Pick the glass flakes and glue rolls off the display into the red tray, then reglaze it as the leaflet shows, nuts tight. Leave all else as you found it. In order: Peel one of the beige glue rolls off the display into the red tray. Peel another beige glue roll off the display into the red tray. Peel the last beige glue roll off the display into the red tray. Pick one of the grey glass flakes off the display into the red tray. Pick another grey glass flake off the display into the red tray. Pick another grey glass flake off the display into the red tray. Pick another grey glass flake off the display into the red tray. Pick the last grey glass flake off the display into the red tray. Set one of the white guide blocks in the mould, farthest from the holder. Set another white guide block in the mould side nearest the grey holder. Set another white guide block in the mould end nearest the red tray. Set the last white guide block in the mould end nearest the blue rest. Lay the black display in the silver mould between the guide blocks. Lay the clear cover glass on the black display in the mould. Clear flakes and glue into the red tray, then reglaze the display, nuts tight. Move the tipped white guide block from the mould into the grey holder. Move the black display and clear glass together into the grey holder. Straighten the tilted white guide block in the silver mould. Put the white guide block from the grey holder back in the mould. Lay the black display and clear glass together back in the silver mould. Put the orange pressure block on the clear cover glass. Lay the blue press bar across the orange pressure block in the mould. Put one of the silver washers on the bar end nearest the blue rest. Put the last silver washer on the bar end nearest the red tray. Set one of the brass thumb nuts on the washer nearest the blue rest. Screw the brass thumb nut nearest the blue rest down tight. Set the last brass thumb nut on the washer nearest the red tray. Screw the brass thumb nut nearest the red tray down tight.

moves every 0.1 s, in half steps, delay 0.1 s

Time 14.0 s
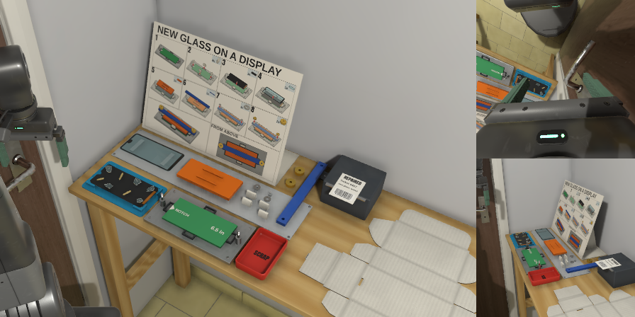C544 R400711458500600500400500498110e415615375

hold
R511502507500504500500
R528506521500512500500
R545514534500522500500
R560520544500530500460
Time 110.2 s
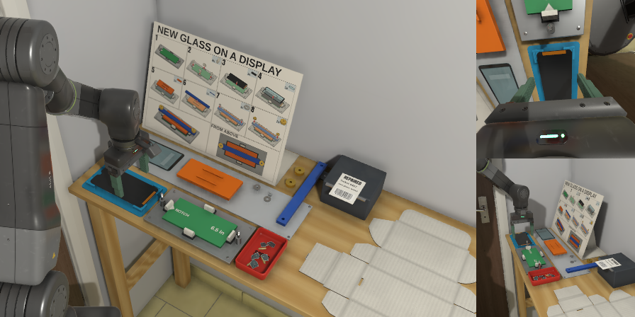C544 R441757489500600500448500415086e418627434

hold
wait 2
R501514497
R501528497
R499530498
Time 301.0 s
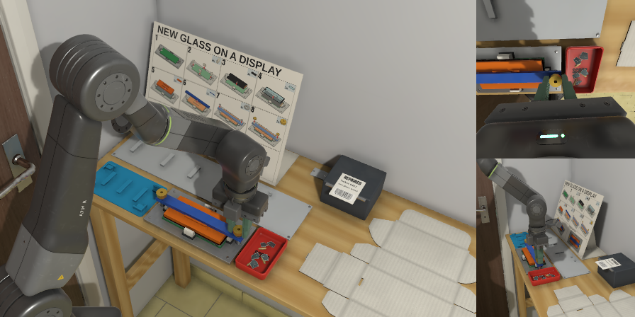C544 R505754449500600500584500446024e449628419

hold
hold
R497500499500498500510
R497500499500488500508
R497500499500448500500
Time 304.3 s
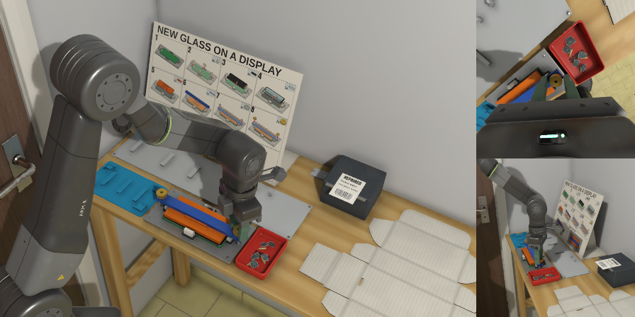C544 R505754449500600500548500412023e449628419

R497500499498594501500
R497500499500614500500
R497500499500618500500
R497500499498618501500
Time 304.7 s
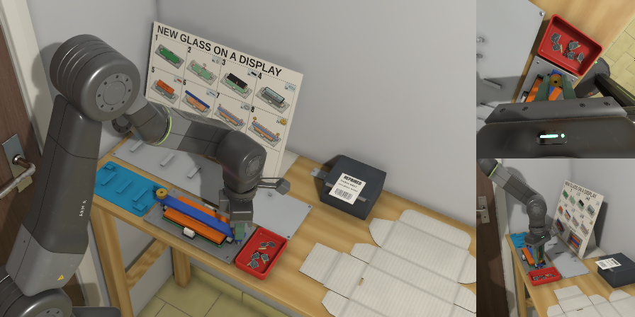C544 R505754449500600500482500402023e449628419

R497500499498618501500
R497500499498618501500
R497500499498618501500
R497500499498618501500
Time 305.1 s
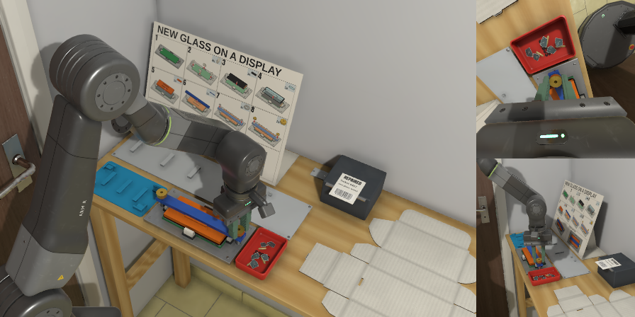C544 R505754449500600500412500453023e449628419

R497500499498618501500
R497500499498618501500
R497500499500618500500
R497500499500618500500
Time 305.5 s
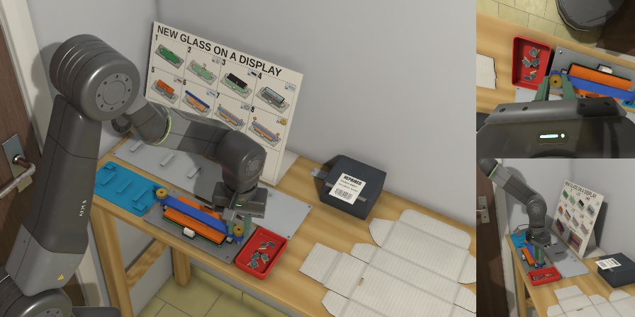C544 R505754449500600500408500539023e449628419

R497500499500618500500
R497500499500618500500
R497500499500618500500
R497500499500618500500
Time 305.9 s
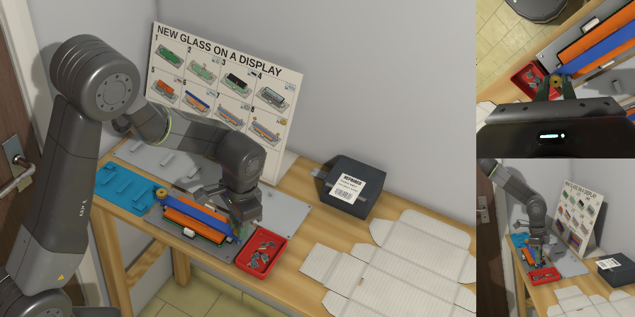C544 R505754449500600500473500596023e449628419

R497500499500618500500
R497500499500618500500
R497500499500618500500
R497500499500618500500
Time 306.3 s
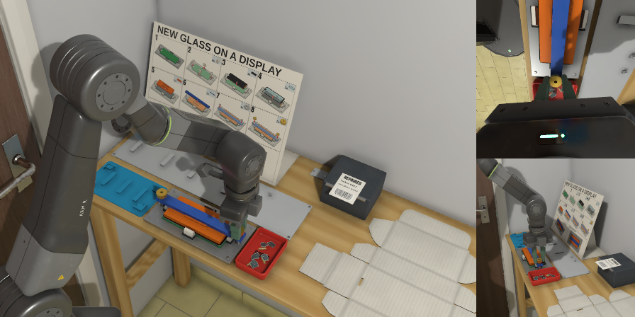C544 R505754449500600500558500581023e449628419

R497500499498618501500
R497500499498618501500
R497500499500618500500
R497500499500618500500
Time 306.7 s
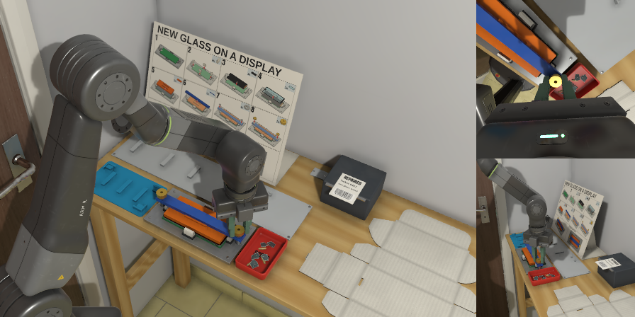C544 R505754449500600500600500505023e449628419

R497500499500610500500
R497500499500570500500
hold
hold
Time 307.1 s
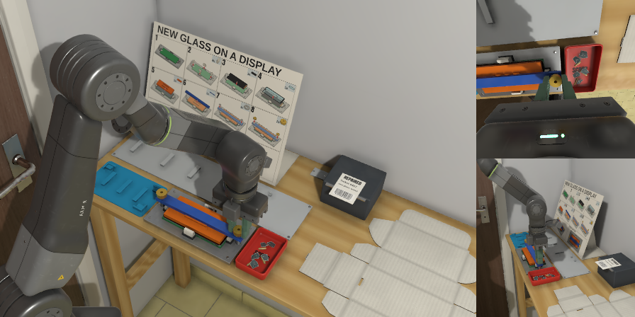C544 R505754449500600500583500444023e449628419

hold
R497500499500498500510
R497500499500488500509
R497500499500446500500
R497500499500404500500
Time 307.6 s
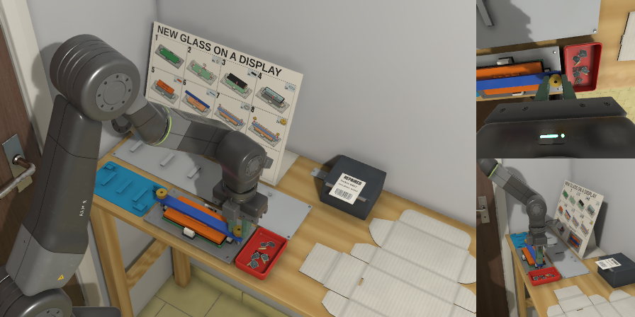C544 R505754449500600500588500452023e449628419

R497500499500386500500
R497498499501384502500
R497498499501384502500
R500498500502382499500
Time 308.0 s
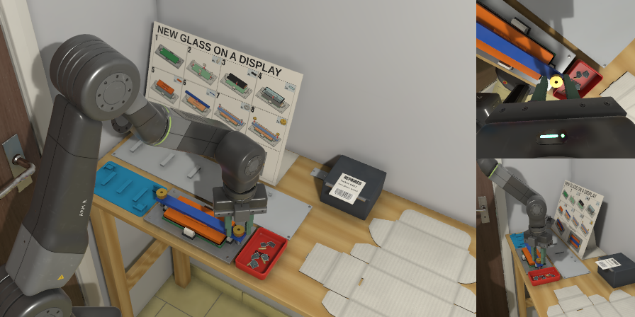C544 R505754449499600500594501534032e449628419

R500498500502382499500
R499498498500384500500
R499498498500384500500
R497498499500382500500
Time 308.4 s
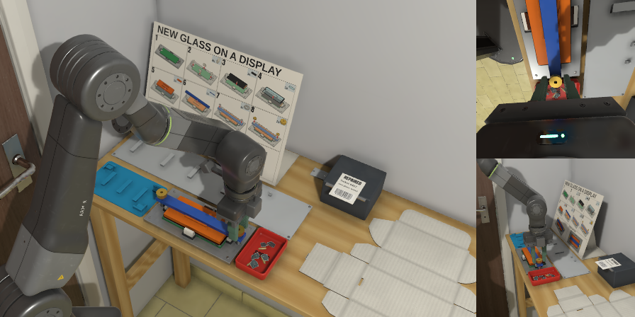C544 R505754449499600500533500594032e449628419

R497500499502382499500
R497500499502384499500
R499498498500384500500
R499498498500382500500
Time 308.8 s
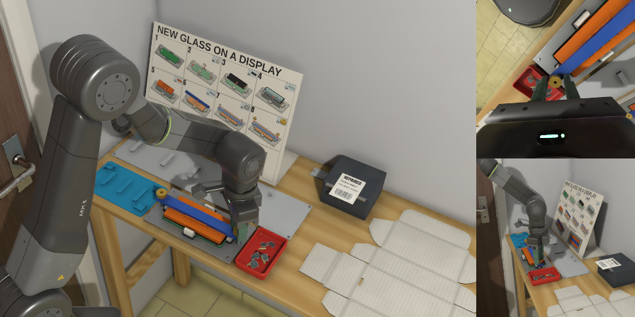C544 R505754449500600500447500585032e449628419

R499500498500382500500
R497498499500384500500
R498498501500384500500
R500498500502382499500
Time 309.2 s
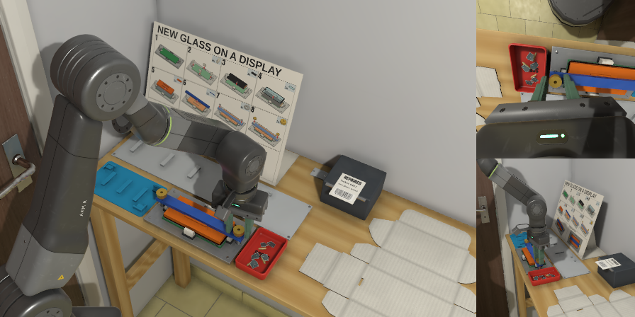C544 R505754449499600500401499513032e449628420

R499500498502382499500
R496498498500384500500
R497498499500384500500
R500498500502382499500
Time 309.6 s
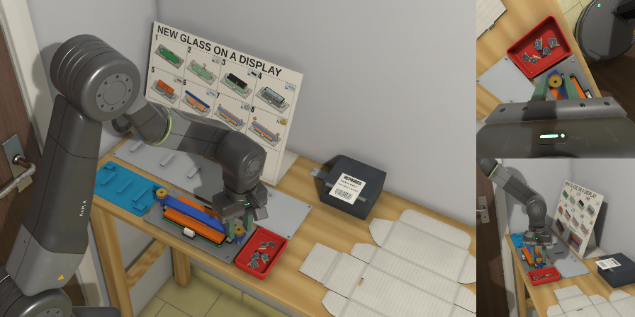C544 R505754449499600500428499431032e449628419

R499500498502382499500
R497500499500384500500
R497498499500384500500
R497498499502390499482
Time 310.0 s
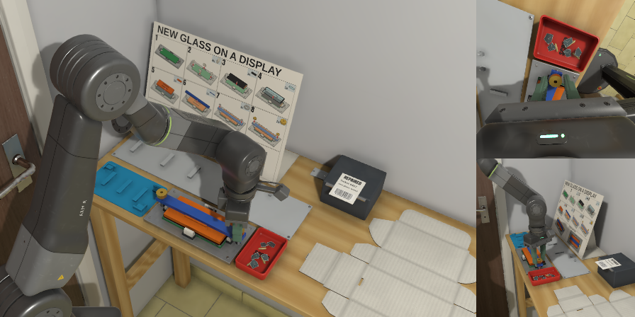C544 R505754449499600500508500400032e449628420

R499498498502430499500
R499500498500480500500
R499500498500544500500
R498500501500594500500
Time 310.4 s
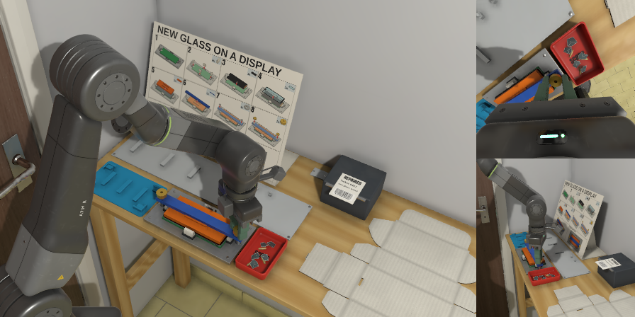C544 R505754449500600500543500410024e449628419

R497500499500614500500
R497500499500618500500
R497500499498618501500
R497500499498618501500
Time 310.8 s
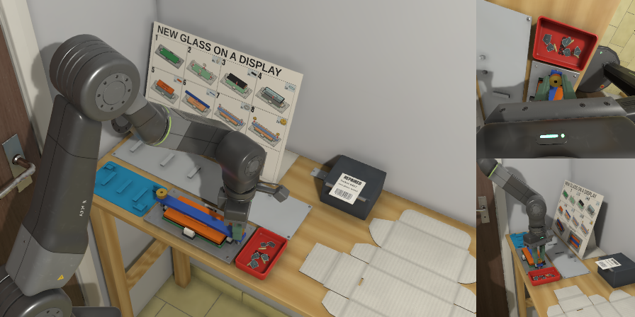C544 R505754449500600500460500408023e449628419

R497500499498618501500
R497500499498618501500
R497500499498618501500
R497500499498618501500
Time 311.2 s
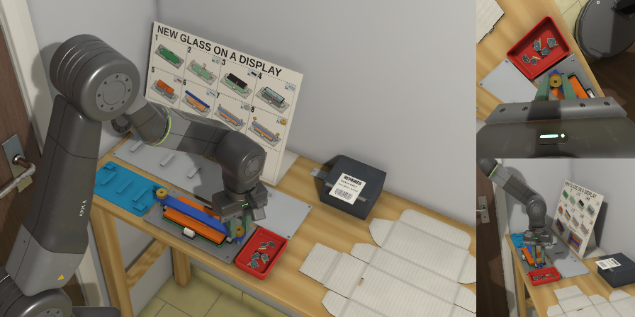C544 R505754449500600500404500474023e449628419

R497500499498618501500
R497500499500618500500
R497500499500618500500
R497500499500618500500
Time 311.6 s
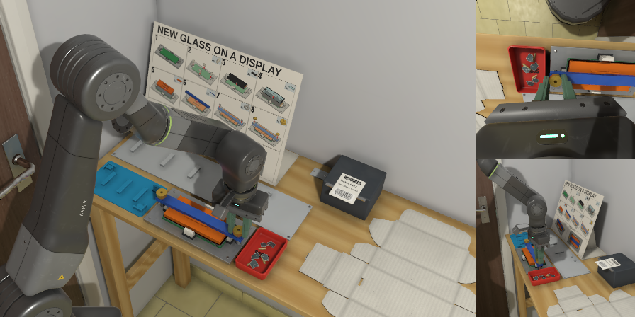C544 R505754449500600500419500559023e449628420

R497500499500618500500
R497500499500618500500
R497500499500618500500
R496500500500618500500
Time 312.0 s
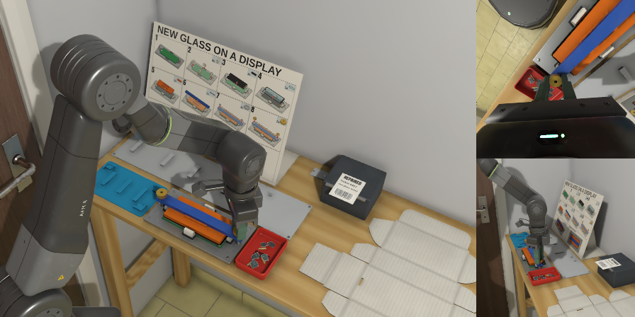C544 R505754449500600500495500600023e449628419

R496500500500618500500
R496500500500618500500
R496500500500618500500
R496500500500618500500
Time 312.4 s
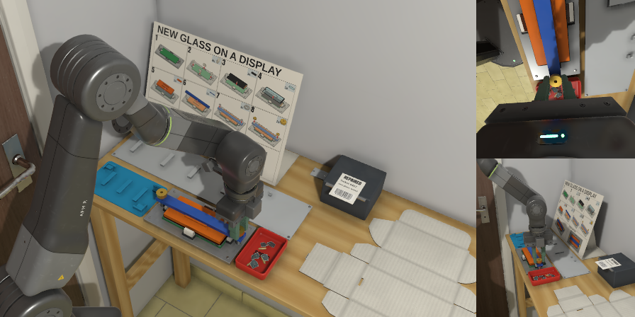C544 R505754449500600500575500566023e449628419

R496500500500618500500
R497500499500618500500
R497500499500618500500
R498500501500610500500
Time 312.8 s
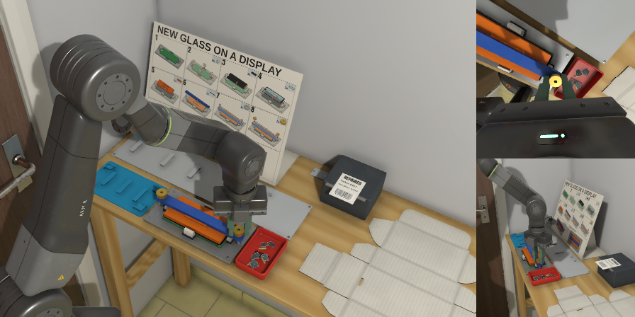C544 R505754449500600500599500483023e449628419

R498500501500568500500
R498500501500524500500
hold
hold
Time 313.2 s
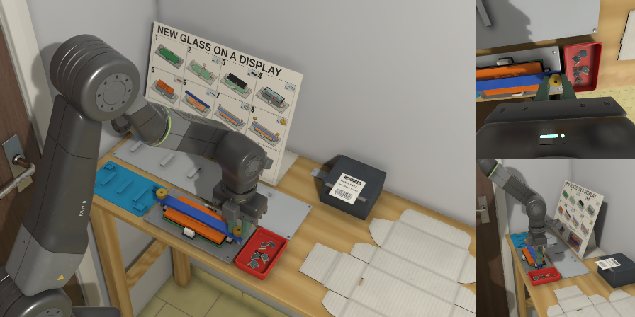C544 R505754449500600500583500444023e449628419

R498500501501498502510
R498500501501488502509
R498500501500446500500
R498500501500404500500
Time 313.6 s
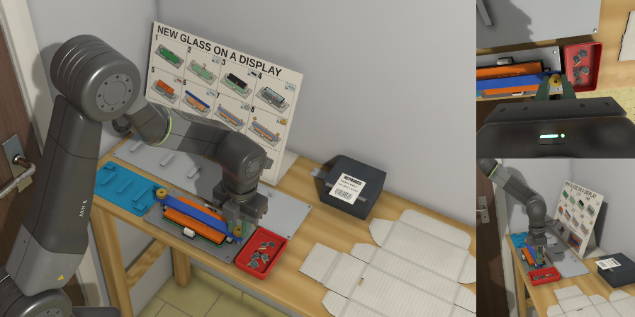C544 R505754449500600500587501452023e449628420

R497498499500386500500
R497498499500384500500
R497498499502382499500
R499498498503382501500
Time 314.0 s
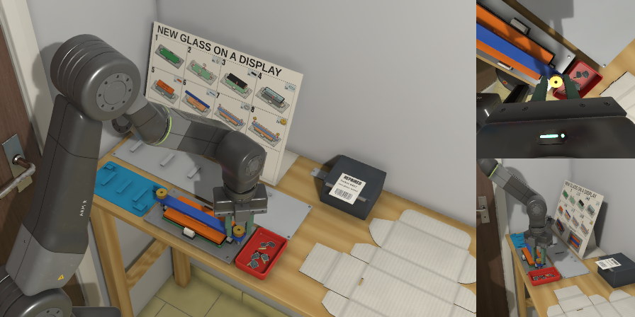C544 R505754450500600500594500534032e449628420

R499498498500384500500
R499500498500384500500
R497500499500382500500
R499498498500382500500
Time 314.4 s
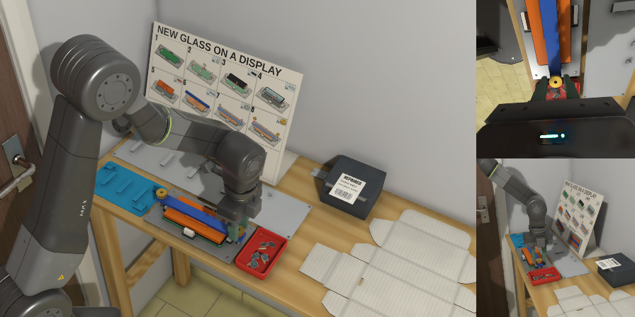C544 R505754449499600500533500594032e449628420

R497498499500384500500
R497498499502384499500
R497498499502382499500
R499498498500382500500
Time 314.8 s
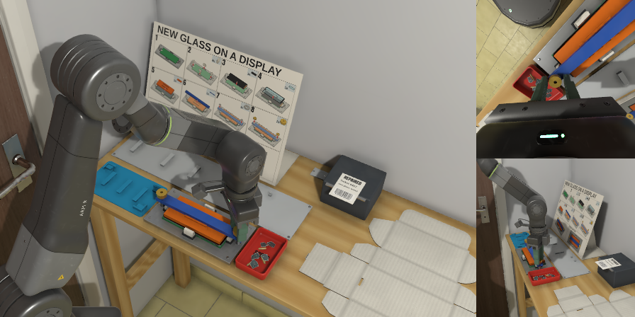C544 R505754449500600500447500585032e449628419

R500500500500384500500
R500500500500384500500
R497498499500382500500
R497498499500382500500
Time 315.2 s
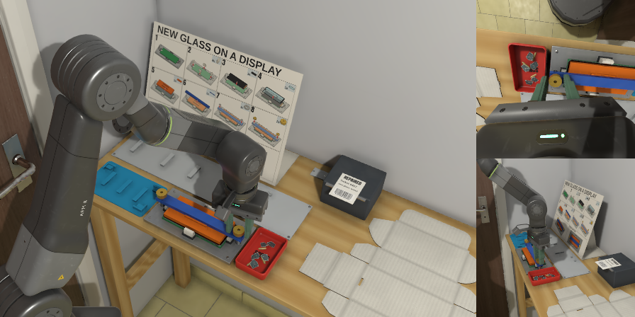C544 R505754449499600500401499512032e449628420

R499500498502384499500
R499500498502384499500
R497498499500382500500
R497498499500382500500
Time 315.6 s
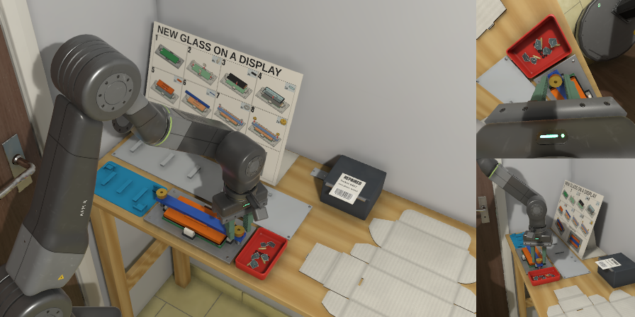C544 R505754449500600500428500431032e449628420

R499498498502384499500
R499498498502384499500
R497498499500382500500
R497500499500390500482
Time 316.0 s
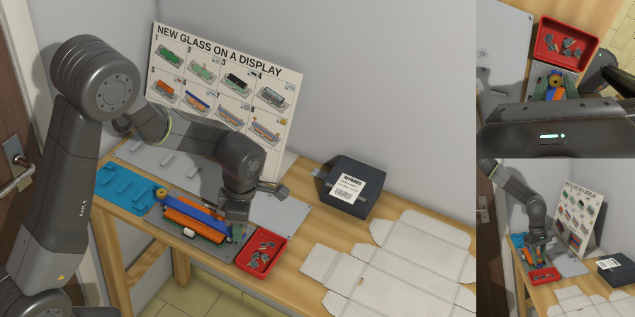C544 R505754449500600500508500400032e449628420

R499500498500430500500
R499498498500482500500
R498498501500544500500
R498498501500594500500
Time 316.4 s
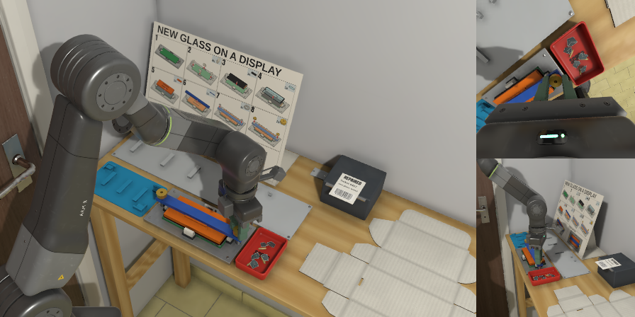C544 R505754449499600500543500410024e449628420

R498498501500614500500
R497498499500618500500
R497498499499618498500
R497498499499618498500
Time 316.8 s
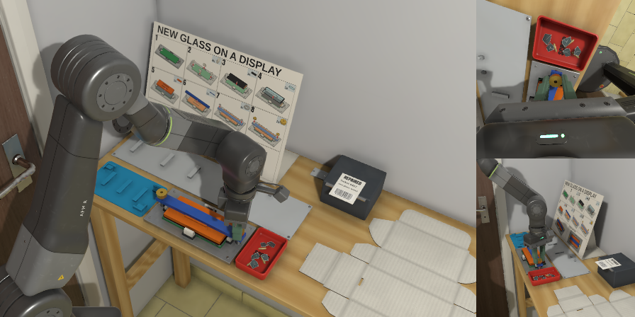C544 R505754449499600500460500408024e449628420

R497498499500618500500
R499498498500618500500
R499498498500618500500
R498498497500618500500
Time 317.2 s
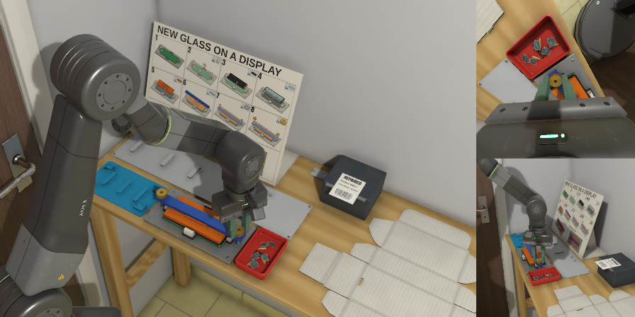C544 R505754450500600500404500473023e449628420

R496498498500618500500
R496498498500618500500
R496498498501618502500
R496498498501618502500
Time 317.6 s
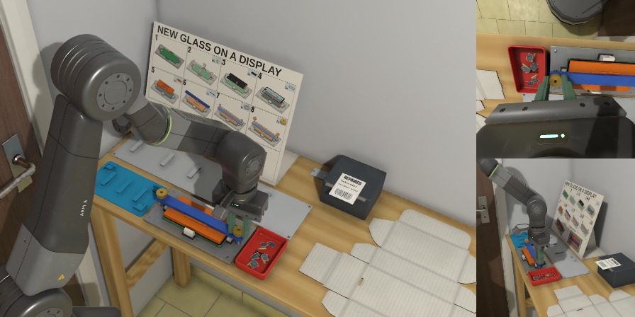C544 R505755450500600500419500559023e449628420

R496498498498618501500
R495498499499618503500
R495498499501618502500
R495498499500618500500
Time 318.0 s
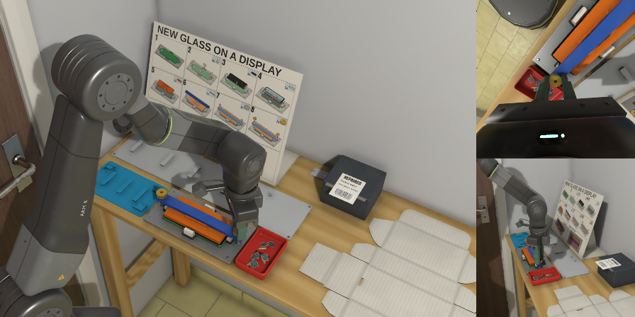C544 R505755449500600500495500600023e449628420

R496498500500618500500
R496498500500618500500
R496498500500618500500
R496498500500618500500
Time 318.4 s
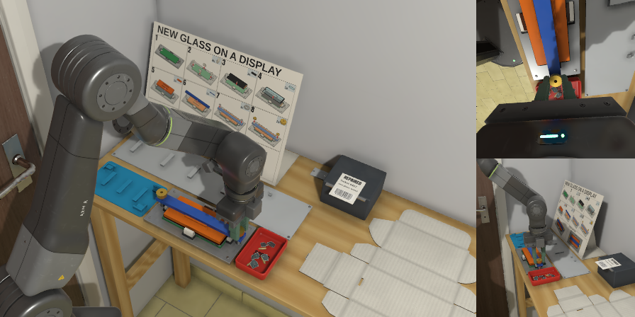C544 R505755449500600500575500566023e449628419

R497498502500618500500
R497498502500618500500
R497498502500620500500
R497498502500612500500
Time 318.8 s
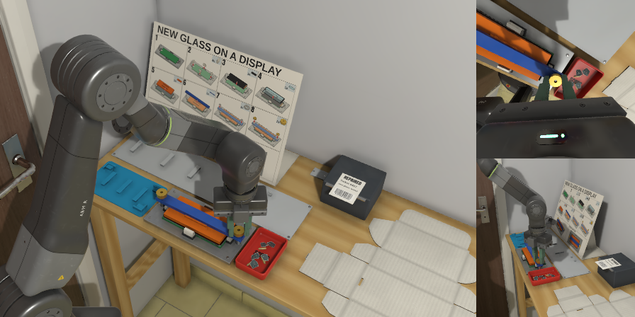C544 R505755449500600500599500483023e449628420

R498498501500570500500
R497498499501526502500
hold
hold
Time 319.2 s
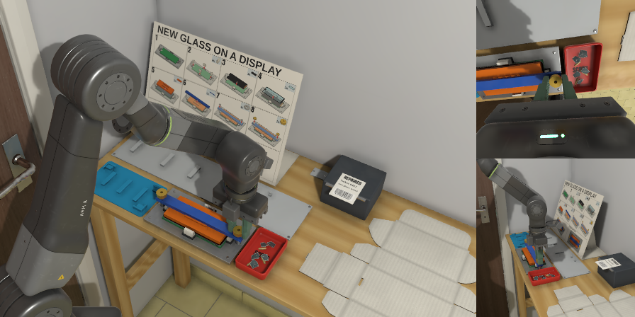C544 R505755449499600500583501444025e449628420

R496500498500500500510
R496500498500500500507
hold
hold
R497498499500492500500
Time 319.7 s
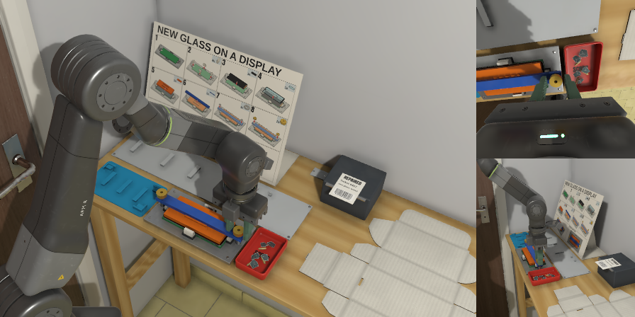C544 R505755449499600500583501444032e449628420

R498498501500452500500
R500498500500410500500
R499498498500390500500
R497498499502386499500
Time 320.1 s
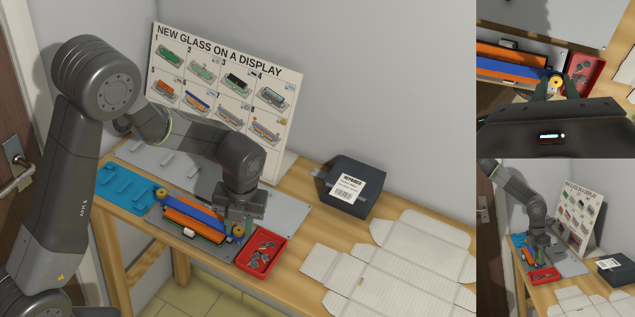C544 R505755449499600500600501498032e449628420

R497498499502386499500
R499500498500394500482
R499500498500434500500
hold
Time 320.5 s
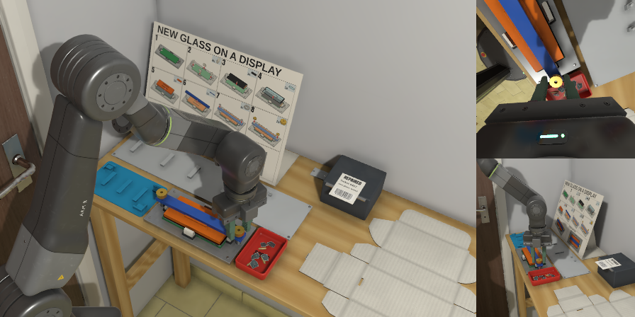C544 R505755449499600500577500564032e449628420

R497498499500496500500
hold
R497498499500500500500
R497498499500508500500
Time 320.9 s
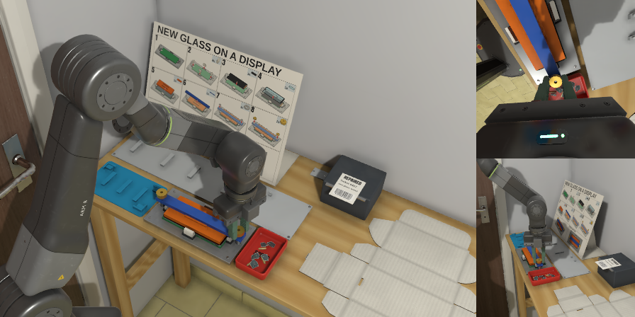C544 R505755449500600500576500565024e449628420

R497498499500550500500
R497498499500594500500
R499498498500614500500
R498498497500612500500
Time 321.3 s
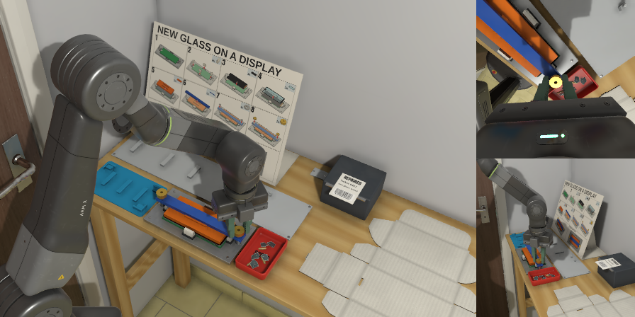C544 R505755450500600500599500513026e449628420

R496498498500570500500
R496498498498524501500
hold
R497500499500500500500
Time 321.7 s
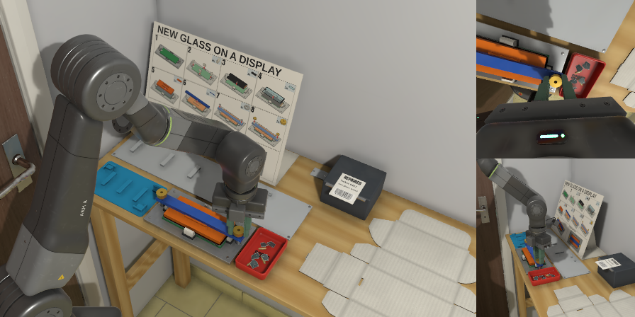C544 R505755449500600500598500481023e449628420

hold
hold
R497500499500522500500
R497500499500544500500
R497500499500554500500
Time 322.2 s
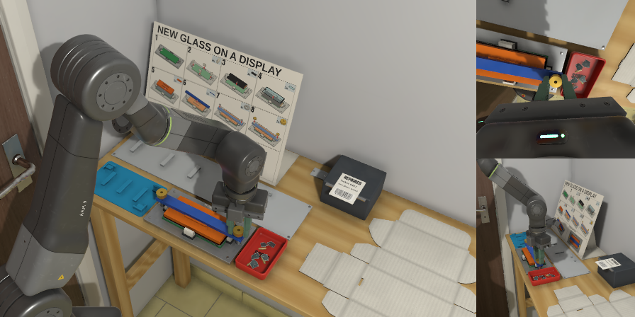C544 R505755450500600500594500467024e449628420

R496498498500552500500
R496498498500532500500
R497498499501512502500
hold
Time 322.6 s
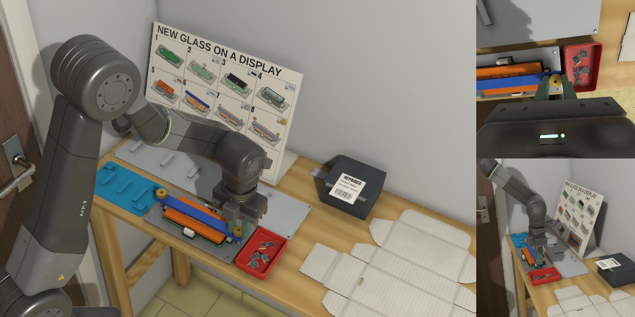C544 R505755449500600500584500445025e449628420

R497498499500502500500
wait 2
R497498499500502500510
R497496499
R497482499
R497464499500500500535
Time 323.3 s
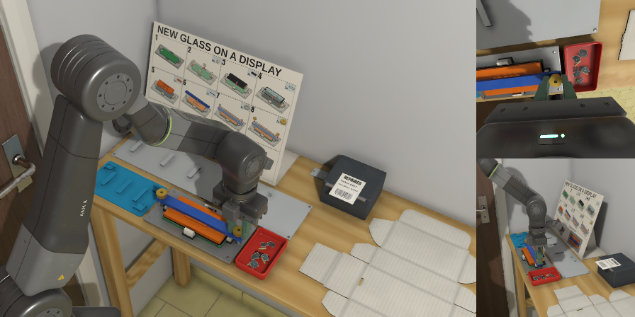C544 R505754449499600500583500444025e449628419

R493440492502494499500
R490426483502488499500
R488430468500478500500
R489442458500468500500
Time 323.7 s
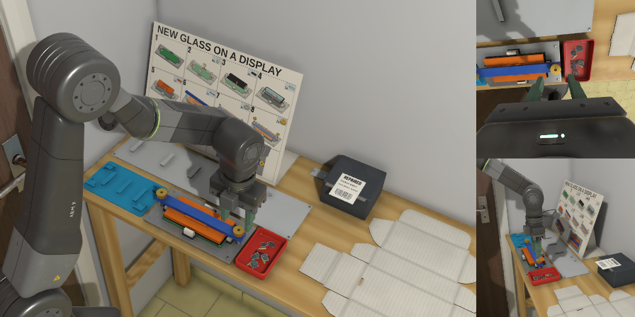C544 R503741446500600500588500453060e441622411

R491446452500466500500
R491446452500468500500
R491454461498472501500
R492466470498478501500
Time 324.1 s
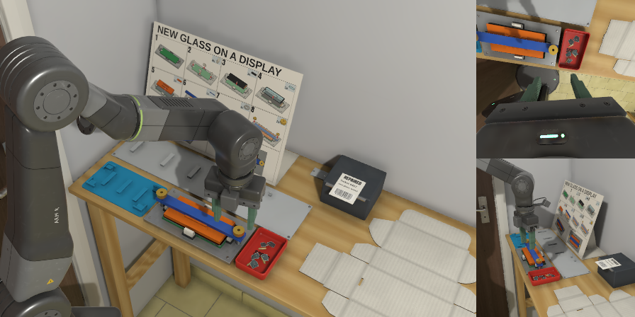C544 R502729436500600500597500475060e433618402

R495482484500488500500
hold
hold
hold
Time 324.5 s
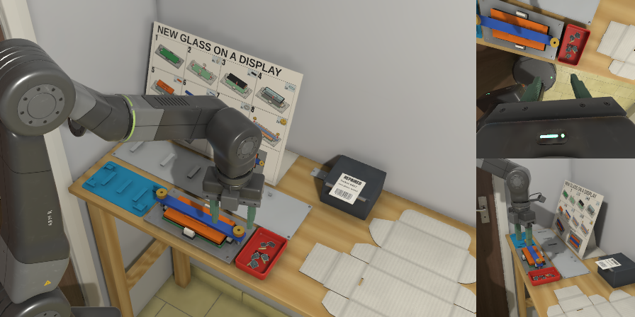C544 R501727434500600501598500480060e432618400

hold
hold
hold
hold
